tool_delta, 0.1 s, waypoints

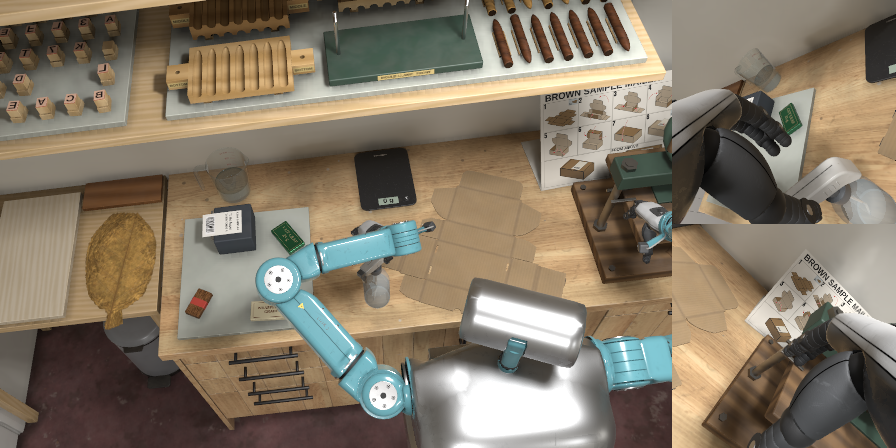R 586 1354 784, 0 100 0, -9 0 100, 96, tips 15 -12 123, 21 106 124, 4 106 125. L -17 1405 804, -1 100 0, 69 0 -72, 59, tips 15 -10 124, 21 -84 126, 4 -84 125. Base. Camera 1676, -7 84 53, 100 8 0

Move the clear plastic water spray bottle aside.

R500500499 L500500504500500500493t500495500i500505500m500505500 B500500500
